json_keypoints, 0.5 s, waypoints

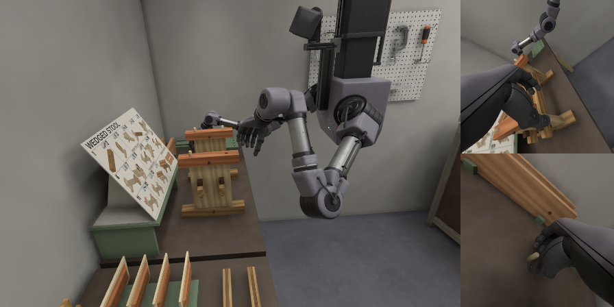R 733 -342 838, 0 1 -100, 100 9 0, 30, tips 15 24 124, 22 69 125, 5 69 125, -11 40 66, -27 38 59. L 411 234 1074, 25 3 -97, -24 97 -3, 57, tips 15 -11 124, 24 -82 126, 5 -82 126, -14 -83 121, -36 -83 109. Base. Camera 439 1048 1416, 6 -91 -40, -100 -4 -5
{"right": {"points": [733.4, -343.1, 958.1, 708.4, -344.6, 838.2, 757.9, -340.3, 838.1], "thumb": [15.1, 24.4, 124.2], "index": [22.5, 69.1, 125.1], "middle": [5.0, 69.2, 125.1], "ring": [-11.3, 40.3, 65.9], "little": [-27.1, 37.7, 59.0]}, "left": {"points": [380.9, 231.0, 1190.4, 401.6, 271.4, 1072.9, 419.7, 196.9, 1075.5], "thumb": [15.2, -10.8, 124.2], "index": [23.7, -82.5, 125.7], "middle": [5.0, -82.5, 125.6], "ring": [-14.0, -82.5, 121.5], "little": [-35.6, -82.8, 109.1]}, "base": [0.0, 0.0, 0.000]}

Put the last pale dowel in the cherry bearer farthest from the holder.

{"right": {"points": [733.3, -343.1, 958.3, 715.1, -344.1, 838.3, 751.1, -340.9, 838.3], "thumb": [15.2, 31.4, 124.2], "index": [22.2, 62.1, 125.1], "middle": [5.0, 60.8, 125.1], "ring": [-11.6, 39.8, 65.3], "little": [-27.4, 38.1, 58.5]}, "left": {"points": [380.8, 230.9, 1190.3, 401.4, 271.4, 1072.8, 419.5, 196.7, 1075.4], "thumb": [15.3, -10.8, 124.3], "index": [24.0, -82.7, 125.7], "ring": [-14.0, -82.4, 121.5], "little": [-35.2, -82.0, 109.3]}, "base": [-0.2, 0.2, 0.000]}
